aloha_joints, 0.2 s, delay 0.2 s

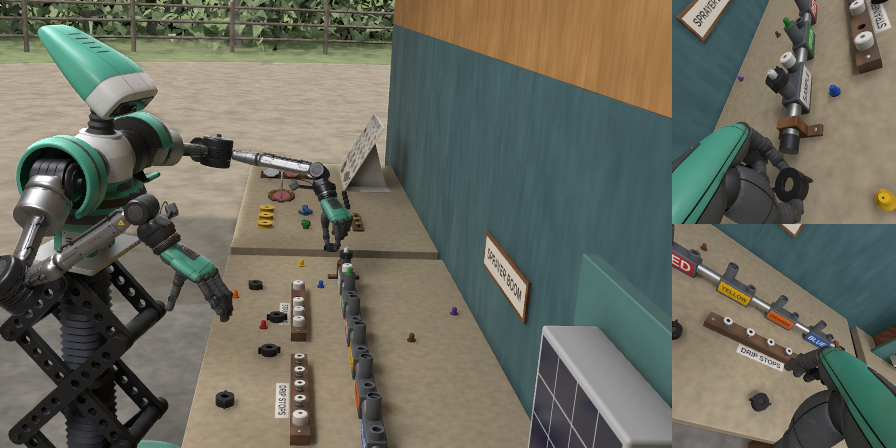R joints 8 55 25 113 59 -89 6, 449 -443 1029, 0 0 -100, 100 1 0, 96, tips 15 -12 123, 21 106 124, 4 106 125, -13 107 122, -28 104 102. L joints 68 67 -68 76 106 -57 -46, 556 381 918, 0 1 -100, -71 70 0, 19, tips 15 -22 124, 15 -68 125, 7 -43 65, -10 -41 57, -21 -40 52. Torso joints 279. Base. Camera 962 -1809 1632, -17 94 -28, 98 19 4
[1.195, 1.169, -1.186, 1.334, 1.851, -0.989, -0.797, 0.19, 0.015, -0.022, 0.124, 0.015, -0.068, 0.125, 0.007, -0.043, 0.065, -0.010, -0.041, 0.057, -0.021, -0.040, 0.052, 0.135, 0.964, 0.436, 1.977, 1.030, -1.549, 0.098, 1.00, 0.015, -0.012, 0.123, 0.021, 0.106, 0.124, 0.004, 0.106, 0.125, -0.013, 0.107, 0.122, -0.028, 0.104, 0.102, 0.279, 0.000, 0.000, 0.000]

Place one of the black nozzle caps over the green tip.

[1.318, 1.136, -1.251, 1.528, 1.540, -0.935, -0.195, 0.04, 0.016, -0.039, 0.120, 0.018, -0.051, 0.120, 0.007, -0.044, 0.063, -0.011, -0.042, 0.056, -0.021, -0.041, 0.051, 0.135, 0.964, 0.436, 1.976, 1.030, -1.549, 0.097, 1.00, 0.015, -0.012, 0.123, 0.021, 0.106, 0.124, 0.004, 0.106, 0.125, -0.013, 0.107, 0.122, -0.028, 0.104, 0.102, 0.279, 0.000, 0.000, 0.000]
